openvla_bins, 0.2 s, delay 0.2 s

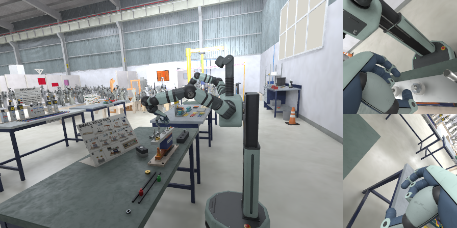R 145 -173 1914, 6 98 19, -87 -5 49, 26, tips 13 13 91, 13 66 91, 5 37 62, -8 34 55. L -59 79 1210, 5 98 19, -96 10 -27, 16, tips 14 -19 90, 14 -60 91, 6 -37 62, -9 -34 55. Base. Camera 518, -6 -98 -19

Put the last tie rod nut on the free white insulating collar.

128 128 128 128 128 128 82 128 128 128 128 128 128 128 128 128 128 128 128 122 122 117 127 86 120 52 128 128 128 128 128 128 128 128 128 128 128 128 128 128 128
